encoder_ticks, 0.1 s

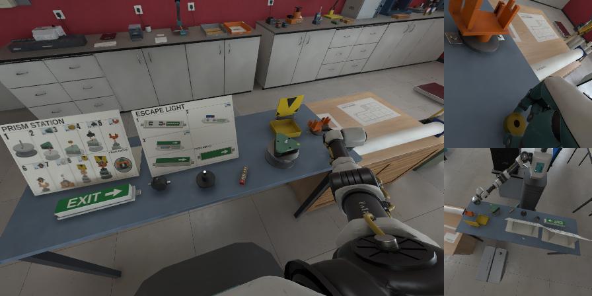R joints 34 43 33 15 -45 34, 429 -731 15, 0 0 -100, 50 -87 0, 16, tips 15 24 125, 15 67 125, 6 43 73, -10 40 65, -21 39 58. Torso joints 433. Base. Camera 68 -30 674, 63 -19 -75, -30 -96 0
2432,2540,2420,2222,1539,2435,16,15,24,125,15,67,125,6,43,73,-10,40,65,-21,39,58,433,0,0,2048

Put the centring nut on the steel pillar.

2432,2540,2421,2222,1539,2436,0,16,42,120,17,50,120,6,43,70,-10,40,62,-20,39,55,433,0,0,2048
